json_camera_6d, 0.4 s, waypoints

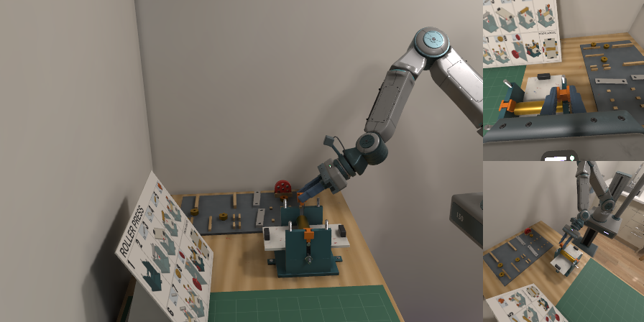R 168 94 1385, -80 57 20, -2 -35 94, 22. Base. Camera 753, -4 -93 -35
{"arm": {"position": [0.168, 0.094, 1.385], "rotation": [-0.601, -0.744, -0.292, -0.016, -0.354, 0.935], "gripper": 0.022}, "base": [0.000, 0.000, 0.000]}

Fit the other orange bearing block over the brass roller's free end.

{"arm": {"position": [0.168, 0.097, 1.388], "rotation": [-0.601, -0.746, -0.289, -0.019, -0.348, 0.937], "gripper": 0.011}, "base": [0.000, 0.000, 0.000]}
